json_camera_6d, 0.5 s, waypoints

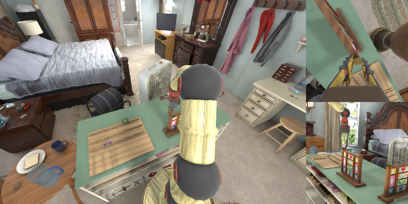R 139 100 907, -1 73 69, -9 68 -72, 26. Base. Camera 950, 0 -72 -69
{"arm": {"position": [0.139, 0.100, 0.907], "rotation": [0.996, 0.067, -0.061, -0.091, 0.684, -0.724], "gripper": 0.026}, "base": [0.000, 0.000, 0.000]}

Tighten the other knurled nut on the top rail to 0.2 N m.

{"arm": {"position": [0.140, 0.100, 0.906], "rotation": [0.968, 0.174, -0.180, -0.251, 0.669, -0.699], "gripper": 0.036}, "base": [0.000, 0.000, 0.000]}
